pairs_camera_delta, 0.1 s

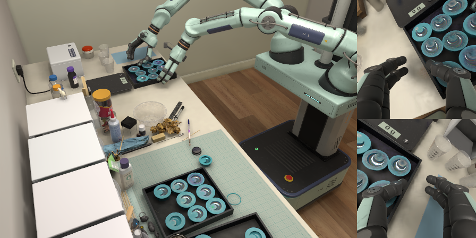R -236 -327 1706, -55 78 29, -72 -62 31, 45, tips 0 -34 177, 15 33 178, -15 33 178. L -79 -213 1567, -55 77 33, 0 -39 92, 45, tips 0 35 177, 15 -33 178, -15 -33 178. Camera 1625, -1 -77 -63

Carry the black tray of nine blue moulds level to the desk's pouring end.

R: position x=-3 y=-1 z=+2 rotation rx=+1.1 ry=-0.4 rz=+1.0 grip=-17 thumb thumb_x=+0 thumb_y=+17 thumb_z=-7 index index_x=+0 index_y=+6 index_z=+0 middle middle_x=+0 middle_y=+6 middle_z=+0 | L: position x=+2 y=+2 z=+0 rotation rx=-0.8 ry=+0.9 rz=-0.3 grip=-15 thumb thumb_x=+0 thumb_y=-15 thumb_z=-6 index index_x=+0 index_y=-6 index_z=+0 middle middle_x=+0 middle_y=-7 middle_z=+0
